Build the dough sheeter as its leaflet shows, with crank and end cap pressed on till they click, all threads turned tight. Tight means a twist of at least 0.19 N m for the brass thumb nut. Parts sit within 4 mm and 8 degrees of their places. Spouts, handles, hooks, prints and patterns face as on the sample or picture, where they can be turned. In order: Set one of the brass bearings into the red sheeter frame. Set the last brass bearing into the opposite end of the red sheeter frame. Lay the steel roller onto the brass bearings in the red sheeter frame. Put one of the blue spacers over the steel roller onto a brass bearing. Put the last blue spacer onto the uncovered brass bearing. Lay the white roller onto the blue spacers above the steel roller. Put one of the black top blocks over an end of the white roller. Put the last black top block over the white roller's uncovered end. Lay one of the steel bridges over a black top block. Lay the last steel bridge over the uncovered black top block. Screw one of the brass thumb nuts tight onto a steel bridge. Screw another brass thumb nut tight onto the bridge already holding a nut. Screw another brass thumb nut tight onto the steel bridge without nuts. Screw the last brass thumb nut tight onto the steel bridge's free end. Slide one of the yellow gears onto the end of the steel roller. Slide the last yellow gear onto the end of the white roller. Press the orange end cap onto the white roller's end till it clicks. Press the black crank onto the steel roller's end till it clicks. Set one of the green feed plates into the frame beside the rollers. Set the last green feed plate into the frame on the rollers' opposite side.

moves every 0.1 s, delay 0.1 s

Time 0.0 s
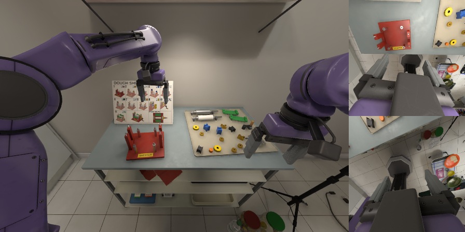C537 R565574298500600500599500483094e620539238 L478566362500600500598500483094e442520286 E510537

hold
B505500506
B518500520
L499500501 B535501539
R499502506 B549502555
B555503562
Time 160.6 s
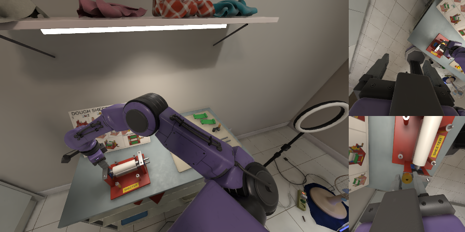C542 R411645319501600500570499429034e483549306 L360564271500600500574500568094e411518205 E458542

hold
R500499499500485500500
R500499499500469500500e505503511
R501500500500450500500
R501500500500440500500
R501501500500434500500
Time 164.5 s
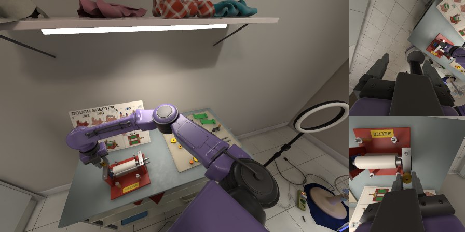C542 R411645319500600500407500462026e493573328 L360564271500600500574500568094e411518205 E458542

R501500500500566500500
R501500500500567500500e496486495
R501500500501567500500
R501500500501567500500e497486494
R501500500501567500500
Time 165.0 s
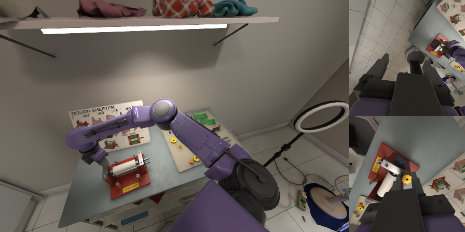C542 R411645319500600500413500549026e492567326 L360564271500600500574500568094e411518205 E458542

R501500500500567500500
R501500500500567500500e495485491
R501500500500566500500
R501500500500567499500
R501500500500567499500e495485487
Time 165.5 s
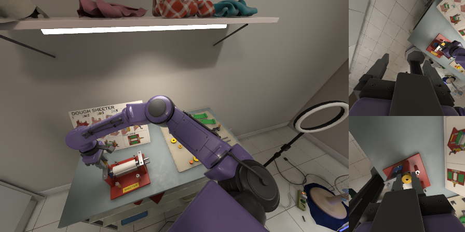C542 R411645319500600500496500600026e490561323 L360564271500600500574500568094e411518205 E458542

R501500500500567499500
R501500500500566500500
R501500500501566500500e494487486
R501500500501567499500
R501500500500566499500
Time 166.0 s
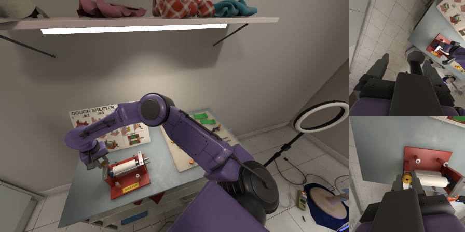C542 R411645319500600500583500556026e487554317 L360564271500600500574500568094e411518205 E458542

R501500500500559499500
R501500500501548499500
R501500500501531499500e497497493
hold
hold
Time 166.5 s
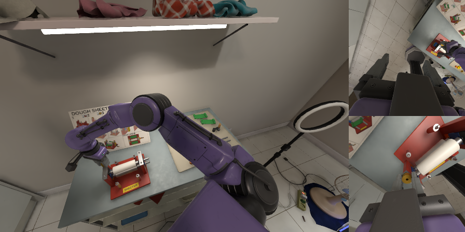C542 R411645319500600500597500477026e485551311 L360564271500600500574500568094e411518205 E458542

hold
hold
R501500500500510500500
R501500500500521500500
R501500500500530500500
R501500500500530500500
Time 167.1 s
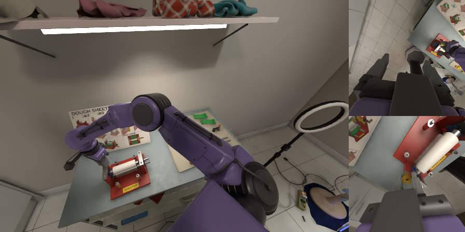C542 R411645319500600500593500464026e485550310 L360564271500600500574500568094e411518205 E458542

R501500500500521499500
hold
hold
hold
R501500500500511500500
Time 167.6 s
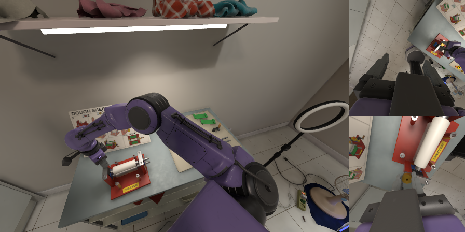C542 R411645319500600500580500440026e484549308 L360564271500600500574500568094e411518205 E458542

R501500500500521500500
R501500500500530499500
R500500500500529499500
R500500500500521499500
hold
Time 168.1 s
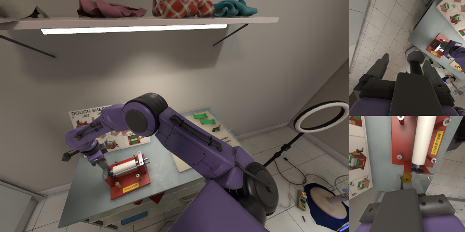C542 R411645319500600500559500419026e483548305 L360564271500600500574500568094e411518205 E458542

hold
hold
R501500500500500500510
R501500500500500500507
hold
